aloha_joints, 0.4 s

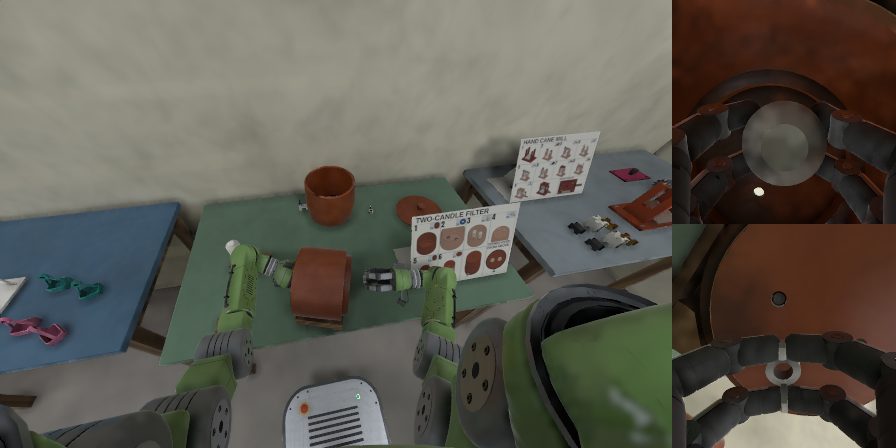R joints 36 -10 39 44 136 -145 -93, 429 -166 107, 21 98 -7, -61 19 77, 0, tips 18 -8 130, 18 7 130, -18 7 130, -18 -8 131. L joints 1 13 19 49 115 -137 -135, 449 -11 80, -34 -86 -38, 94 -30 -18, 29, tips 18 23 145, 18 -23 145, -18 -23 146, -18 23 145. Torso joints 740. Base. Head -10 50. Camera 109 -14 803, 63 -11 -77, -17 -98 0
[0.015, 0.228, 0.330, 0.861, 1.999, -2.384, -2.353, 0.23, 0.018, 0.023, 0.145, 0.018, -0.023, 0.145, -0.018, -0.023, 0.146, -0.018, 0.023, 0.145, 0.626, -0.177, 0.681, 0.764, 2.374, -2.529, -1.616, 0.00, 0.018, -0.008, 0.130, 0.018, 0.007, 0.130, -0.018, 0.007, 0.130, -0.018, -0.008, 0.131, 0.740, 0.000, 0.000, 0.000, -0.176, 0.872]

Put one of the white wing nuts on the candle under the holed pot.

[-0.018, 0.211, 0.331, 0.885, 1.979, -2.337, -2.362, 0.12, 0.017, -0.009, 0.131, 0.022, 0.020, 0.123, -0.014, 0.025, 0.113, -0.014, -0.023, 0.115, 0.626, -0.177, 0.681, 0.764, 2.374, -2.529, -1.617, 0.00, 0.018, 0.009, 0.117, 0.018, -0.021, 0.103, -0.018, -0.022, 0.105, -0.018, 0.021, 0.105, 0.740, 0.000, 0.000, 0.000, -0.176, 0.872]
